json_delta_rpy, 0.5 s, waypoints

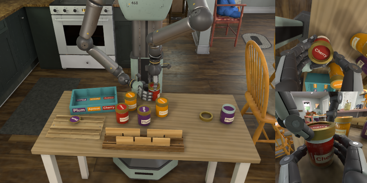R 245 59 842, 53 84 -8, 85 -53 0, 63, tips 0 -43 145, 23 37 147, 0 38 147, -23 39 146. L 245 61 905, -4 -1 -100, 99 15 -4, 64, tips 0 40 144, 23 -34 146, 0 -41 147, -23 -35 146. Base. Camera 1536 79 1703, -83 -8 -55, -8 100 -2

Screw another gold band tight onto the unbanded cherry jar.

{"right": {"position": {"x": -0.1, "y": -0.5, "z": 0.5}, "rotation": {"roll": 0.1, "pitch": 0.0, "yaw": 0.1}, "grip": 0.38, "thumb": {"thumb_x": 0.0, "thumb_y": 37.2, "thumb_z": -10.7}, "index": {"index_x": 0.0, "index_y": -21.2, "index_z": -4.0}, "middle": {"middle_x": 0.0, "middle_y": -22.2, "middle_z": -4.1}, "ring": {"ring_x": 0.0, "ring_y": -23.2, "ring_z": -4.1}}, "left": {"position": {"x": -2.5, "y": 0.6, "z": -3.0}, "rotation": {"roll": 0.1, "pitch": 0.3, "yaw": -61.8}, "grip": 0.39, "thumb": {"thumb_x": 0.0, "thumb_y": -36.4, "thumb_z": -11.0}, "index": {"index_x": 0.0, "index_y": 18.6, "index_z": -4.0}, "middle": {"middle_x": 0.0, "middle_y": 25.3, "middle_z": -4.9}, "ring": {"ring_x": 0.0, "ring_y": 19.7, "ring_z": -4.0}}, "base": {"forward": -0.1, "left": -0.1, "turn_left": 0.0}}
